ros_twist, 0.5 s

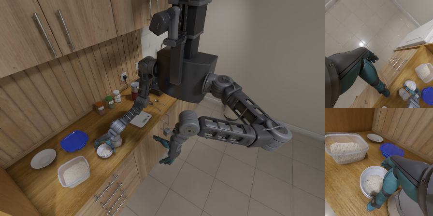R 504 -311 960, 27 10 -96, 33 -95 0, 96, tips 15 -23 117, 21 116 118, 4 117 118, -13 119 115. L 474 120 1272, -3 -80 -60, -35 -55 76, 96, tips 15 12 123, 21 -106 124, 4 -106 125, -13 -107 122. Base. Camera 784 337 1857, -63 -40 -66, -53 85 0

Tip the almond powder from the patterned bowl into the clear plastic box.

right_twist: {linear: {x: 0.004, y: 0.001, z: -0.016}, angular: {x: 0.00, y: 0.00, z: 0.00}}
right_gripper: {position: 0.096}
right_thumb: {thumb_x: 0.000, thumb_y: -0.017, thumb_z: -0.006}
right_index: {index_x: 0.000, index_y: 0.010, index_z: -0.003}
right_middle: {middle_x: 0.000, middle_y: 0.004, middle_z: 0.002}
right_ring: {ring_x: 0.000, ring_y: -0.006, ring_z: 0.004}
left_twist: {linear: {x: 0.000, y: 0.000, z: 0.000}, angular: {x: 0.00, y: 0.00, z: 0.00}}
left_gripper: {position: 0.096}
left_thumb: {thumb_x: 0.000, thumb_y: 0.000, thumb_z: 0.000}
left_index: {index_x: 0.000, index_y: 0.000, index_z: 0.000}
left_middle: {middle_x: 0.000, middle_y: 0.000, middle_z: 0.000}
left_ring: {ring_x: 0.000, ring_y: 0.000, ring_z: 0.000}
cmd_vel: {linear: {x: 0.000, y: 0.000}, angular: {z: 0.000}}
